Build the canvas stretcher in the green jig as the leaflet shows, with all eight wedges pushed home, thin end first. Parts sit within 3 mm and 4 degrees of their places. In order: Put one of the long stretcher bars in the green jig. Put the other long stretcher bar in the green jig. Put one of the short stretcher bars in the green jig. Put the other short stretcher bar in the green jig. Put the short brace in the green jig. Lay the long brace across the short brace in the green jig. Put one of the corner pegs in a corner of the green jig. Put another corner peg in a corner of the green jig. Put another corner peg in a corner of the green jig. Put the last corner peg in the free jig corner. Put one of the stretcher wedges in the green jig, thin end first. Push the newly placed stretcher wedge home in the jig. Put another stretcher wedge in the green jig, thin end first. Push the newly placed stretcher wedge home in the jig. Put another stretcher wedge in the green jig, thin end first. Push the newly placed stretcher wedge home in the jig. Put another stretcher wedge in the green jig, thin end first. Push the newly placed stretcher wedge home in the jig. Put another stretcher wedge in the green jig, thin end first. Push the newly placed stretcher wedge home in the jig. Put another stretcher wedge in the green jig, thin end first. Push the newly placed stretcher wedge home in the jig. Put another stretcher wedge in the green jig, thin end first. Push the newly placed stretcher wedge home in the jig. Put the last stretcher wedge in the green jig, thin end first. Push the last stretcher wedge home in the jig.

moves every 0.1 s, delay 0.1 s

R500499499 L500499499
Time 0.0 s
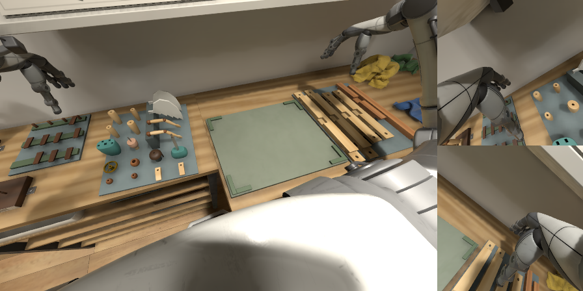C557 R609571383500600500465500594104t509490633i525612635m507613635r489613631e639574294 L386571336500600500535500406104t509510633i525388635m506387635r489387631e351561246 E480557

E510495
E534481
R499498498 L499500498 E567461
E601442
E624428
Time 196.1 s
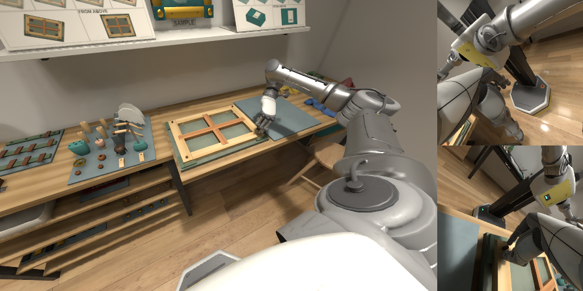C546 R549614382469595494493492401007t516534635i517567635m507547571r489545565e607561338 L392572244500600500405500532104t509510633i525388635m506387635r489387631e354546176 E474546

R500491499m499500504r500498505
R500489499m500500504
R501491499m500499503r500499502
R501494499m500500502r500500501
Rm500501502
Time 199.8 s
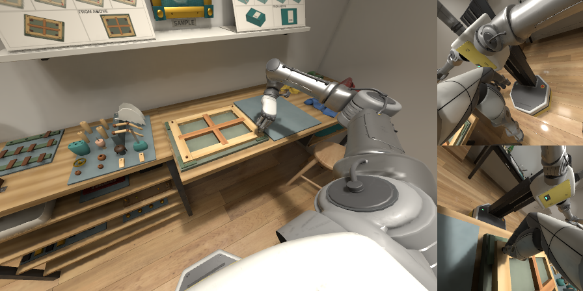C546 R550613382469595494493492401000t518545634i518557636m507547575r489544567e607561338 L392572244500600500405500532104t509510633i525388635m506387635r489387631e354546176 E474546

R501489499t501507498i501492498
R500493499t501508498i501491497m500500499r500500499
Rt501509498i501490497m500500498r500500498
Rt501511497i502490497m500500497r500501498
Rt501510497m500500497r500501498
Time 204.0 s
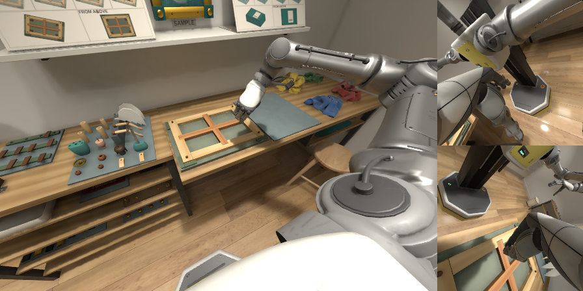C546 R523591372479593530441512421000t517544634i518557636m507547574r489544565e617539329 L392572244500600500405500532104t509510633i525388635m506387635r489387631e354546176 E474546

R493504537515523510500e507492491
R492499535515522513500e507493491
R492493532515520516500e508494490
R490487526515516519500e508492489
R489482518515511522500e508492488
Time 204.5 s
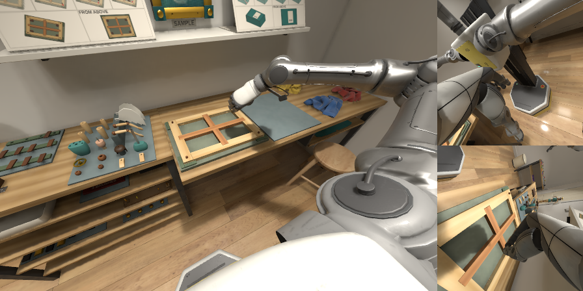C546 R519591391479578559413512453000t517544634i518557636m507547574r489544565e620536325 L392573244500600500405500532104t509510633i525388635m506387635r489387631e354547176 E474546

R486477509513507524500e507492489
R482475499510502526500e505494492
R477477489506497525500
R473481480502492523500
R468482473499486520500e493505510
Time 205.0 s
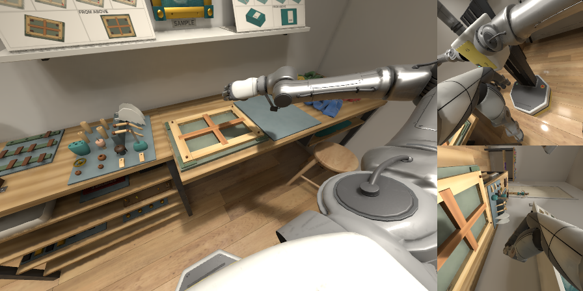C546 R508579393455553571411481458000t517544634i518557636m507547574r489544565e623532321 L392572244500600500405500532104t509510633i525388635m506387635r489387631e354546176 E474546

R464476465498479517500e488504515
R460469452500471514500e485503518
R460463442503465511500e482500520
R466463432506460507500e478497522
R476471423507456501500
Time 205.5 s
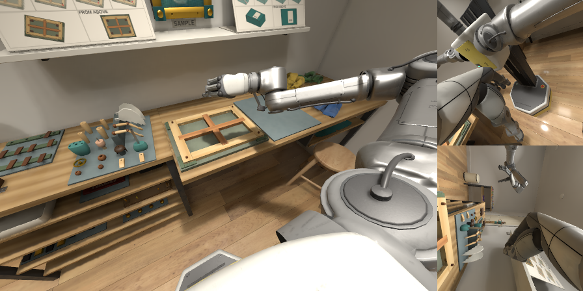C546 R488563370417537542445463425000t517544634i518557636m507547574r489544565e618533327 L392573244500600500405500532104t509510633i525388635m506387635r489387631e354546176 E474546

R489484422508455494500
R503499428509456487500
R517511439510459480500
R527519454511463474500
R534523470513468471500
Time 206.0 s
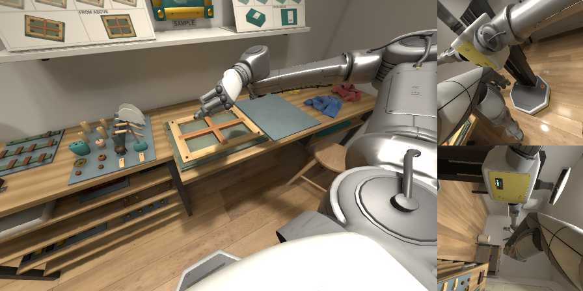C546 R488561332417554484507480402000t517544634i518557636m507547574r489544565e606528336 L392573244500600500405500532104t509510633i525388635m506387635r489387631e354547176 E474546

R537523484514474469500
R539520496515479468500t501503498
R537515505516484469500
R534509512516488472500
R530504515516491475500e482490506
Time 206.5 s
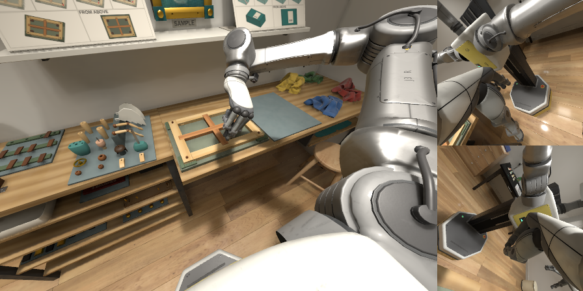C546 R509573328465591479537493407000t518544633i518557636m507547574r489544565e595520340 L392573244500600500405500532104t509510633i525388635m506387635r489387631e354547176 E474546

R526501516514494478500
R521499514512496482500
R515497511510497486500
R510497508507498490500
R506498504504499494500
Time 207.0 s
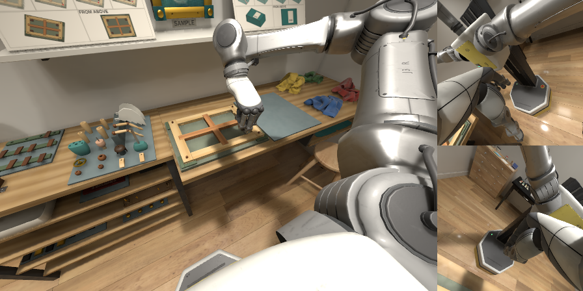C546 R521574336497600498544499410000t518544633i518557636m507547574r489544565e590515342 L392573244500600500405500532104t509510633i525388635m506387635r489387631e354546176 E474546

R503499501
hold
hold
R501503499501504500500i501498499
R501507499501508499500t500499500i500501500m500500502r500500502
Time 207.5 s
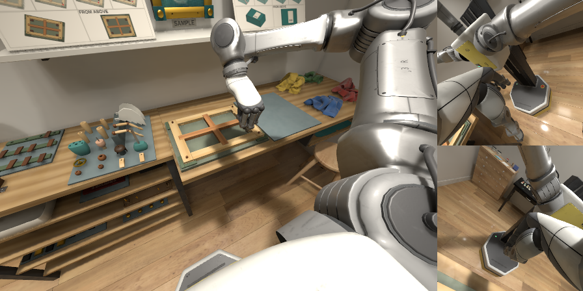C546 R522574337500600500544500410000t518544633i518557636m507547574r489544565e588514342 L392573244500600500405500532104t509510633i525388635m506387635r489387631e354546176 E474546

R501509499500510499500t499494501i499507501m500500505r500499504
R501509500500510500500t499491501i499509501m500500506r500499505
R501505500500507500500i499507500
R501501499t499497500r500500502
Rt500501500i499500499
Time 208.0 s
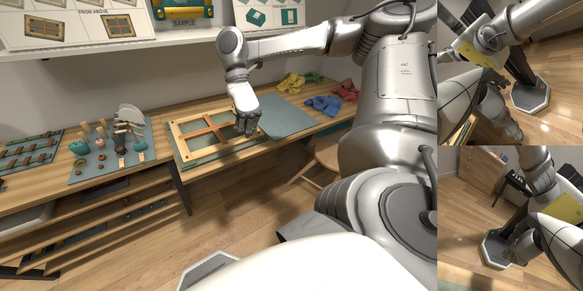C546 R522578337501600500530500405005t516535634i518565636m507547580r489543571e590516342 L392572244500600500405500532104t509510633i525388635m506387635r489387631e354547176 E474546

hold
hold
B501504500
B503510500
Rt500501500 B505518500
B507526499
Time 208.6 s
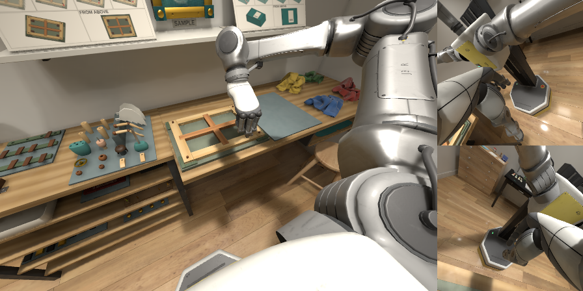C546 R522578337501600500530500405003t516537634i517565635m507547580r489543571e589516342 L392572244499600500405499532104t509510633i525388635m506387635r489387631e353546176 E474546

B509533499
B510540499
B512546500
B514552499
B515557499
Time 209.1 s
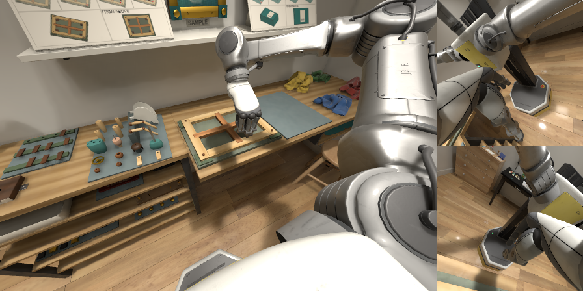C546 R522578337501600500530500405002t516538634i517565635m507547580r489543571e590516342 L392572244500600500405500532104t509510633i525388635m506387635r489387631e353546176 E474546

B516561499
B517565500
B518567499
B519570499
B520571499
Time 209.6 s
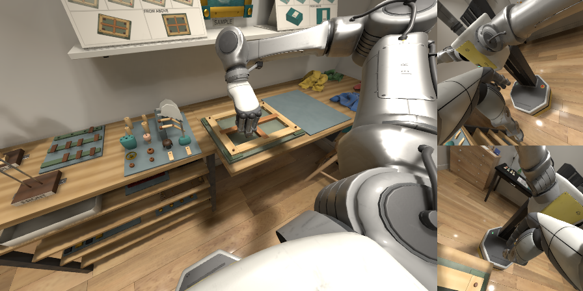C546 R522578337501600500530500405002t516538634i517565635m507547580r489543571e590516342 L392572244500600500405500532104t509510633i525388635m506387635r489387631e354546176 E474546

B520573499
B519572499
B518571499
B518568499
B518566499
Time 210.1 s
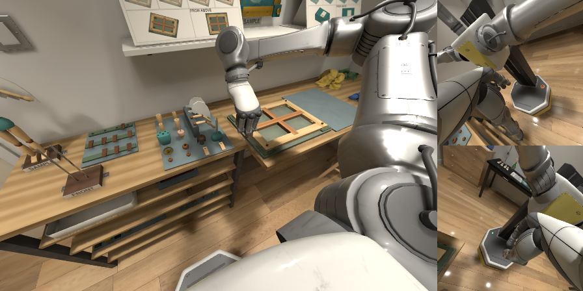C546 R522577337502600500530500405002t516538634i517565635m507547580r489543571e591516342 L392573244500600500405500532104t509510633i525388635m506387635r489387631e355547176 E474546

B517563499
B516559499
B514553499
B512547500
B511541500
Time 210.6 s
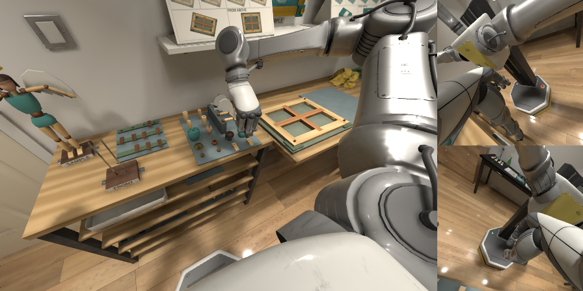C546 R522577337502600500530500405002t516538634i517565635m507547580r489543571e591516342 L392573244500600500405500532104t509510633i525388635m506387635r489387631e355546176 E474546

B510535500
B508528499
B505520499
B503513500
hold
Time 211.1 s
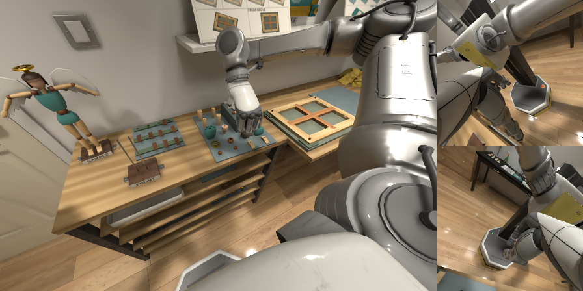C546 R523577337502600500530500405002t516538634i517565635m507547580r489543571e592516342 L392573244500600500405500532104t509510633i525388635m506387635r489387631e355546176 E474546

hold
hold
hold
hold
hold
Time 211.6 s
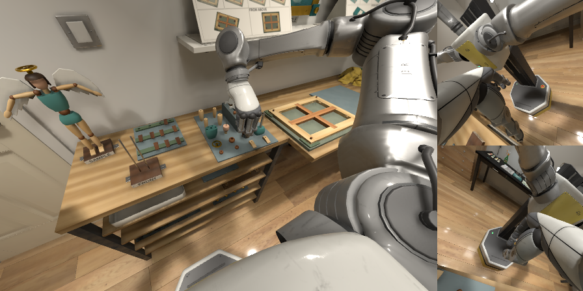C546 R522578337501600500530500405002t516538634i517565635m507547580r489543571e590516342 L392572244500600500405500532104t509510633i525388635m506387635r489387631e354547176 E474546

hold
hold
R492500496500503500500
R480499492500507499500
R467499487500512499500
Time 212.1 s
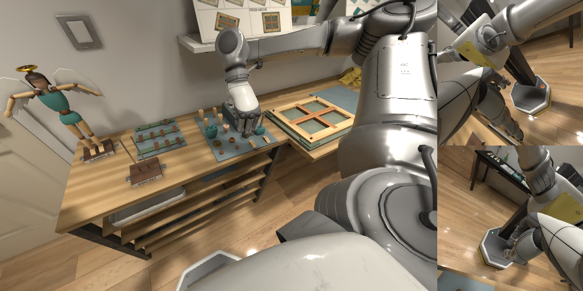C546 R521578336501600500529500404002t516538634i517565635m507547580r489543571e590516342 L392572244500600500405500532104t509510633i525388635m506387635r489387631e354547176 E474546

R458499484501516499500
R449500480501519499500e466495511
R443500478500521499500e461494511
R440501478500523499500
R441505483500524499500
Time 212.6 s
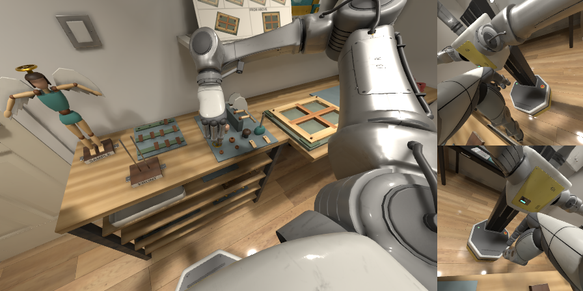C546 R498577328505600500500500400002t516538634i517565635m507547580r489543571e574514348 L392572244500600500405500532104t509510633i525388635m506387635r489387631e354546176 E474546

R449519498499525499500
R460534516499526500500
R472544530499525500500
R479547537500524500500
R480544542500524500500
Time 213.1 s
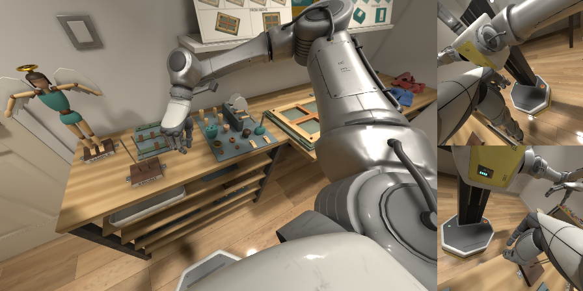C546 R473590330509600496457500410002t516538634i517565635m507547580r489543571e559519353 L392573244500600500405500532104t509510633i525388635m506387635r489387631e354546176 E474546

R479537547500524500500
R476525552500523500500e483520506
R475515556500523500500e480514504
R476509553500521500500e479513503
R479507548500519500500
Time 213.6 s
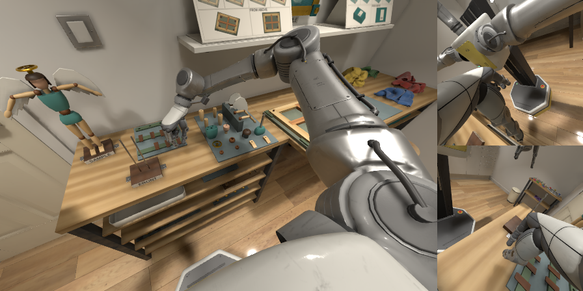C546 R461606354508599490424500435002t516538634i517565635m507547580r489543571e551530356 L392573244500600500405500532104t509510633i525388635m506387635r489387631e354547175 E474546

R483508539500515500500
R488511531500512500500
R494514518501507500500
R498514508
R501509502
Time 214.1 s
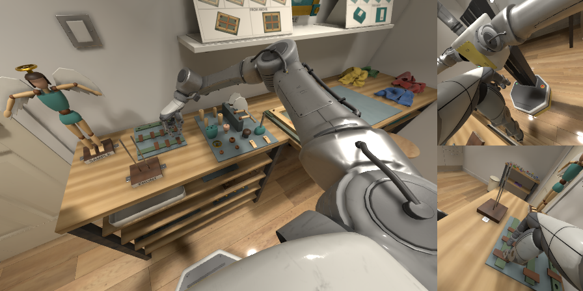C546 R452612372507599486411500455002t516538634i517565635m507547580r489543571e543537357 L392572244500600500405500532104t509510633i525388635m506387635r489387631e354546175 E474546

hold
hold
hold
hold
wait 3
R503504500500501500500
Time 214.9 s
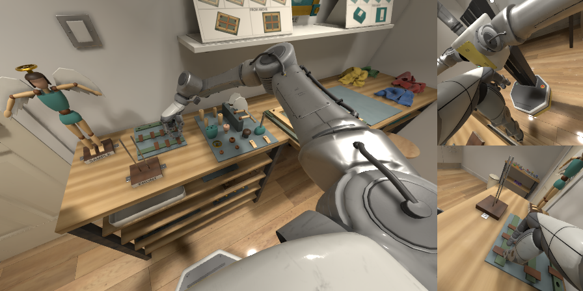C546 R452614373507599488411500455002t516538634i517565635m507547580r489543571e543539357 L392572244500600500405500532104t509510633i525388635m506387635r489387631e354546175 E474546

R504509500
R503510500
R501507500
R501505500
R501504500
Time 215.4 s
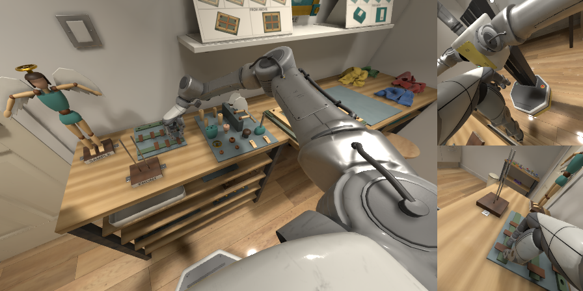C546 R452618373507599487410500456002t516538634i517565635m507547580r489543571e543541357 L392572244500600500405500532104t509510633i525388635m506387635r489387631e354546175 E474546

R501502501
R499500503
R499499505t500502500i500498500
R499499505t501506498i501494498m500500497r500500498
Rt501504499i501495499r500500497
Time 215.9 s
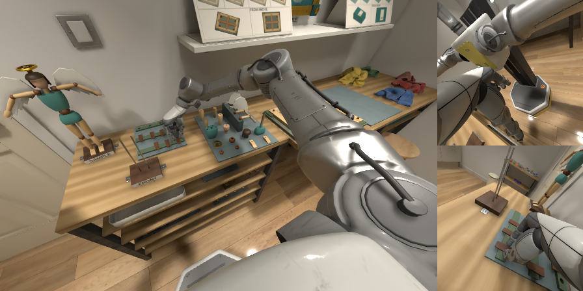C546 R452619375506599487410500456001t517538634i517564635m507547580r489543571e541542357 L392572244500600500405500532104t509510633i525388635m506387635r489387631e354546176 E474546

R500499500m500500496r500500497
R501495500m500500497r500500497
R501491500m500500497r500501497
R501492499t499496501i499504501m499499504r500500504
R501496499m499500506
